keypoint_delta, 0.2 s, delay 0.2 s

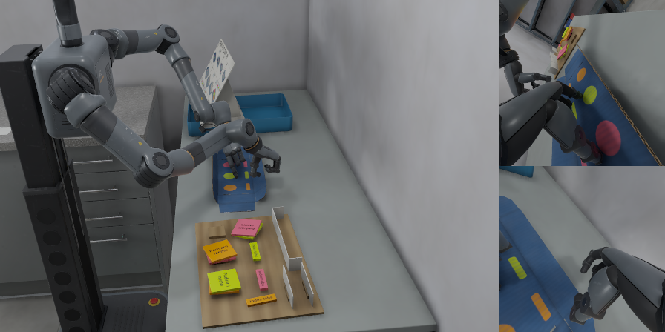R 35 855 1517, -5 100 -2, 91 5 42, 25, tips 17 17 107, 27 74 109, 6 44 75, -13 40 67. L -71 894 1659, 31 95 4, -16 1 99, 71, tips 17 12 122, 29 -108 123, 6 -44 75, -13 -40 67. Base. Camera 909, -1 47 88, 100 3 0

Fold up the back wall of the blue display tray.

R511545502506501502498500497t500501500i500500500m500500500r500500500 L501517502498499490495502520t508497500i500501500m500500500r500500500 B500500500
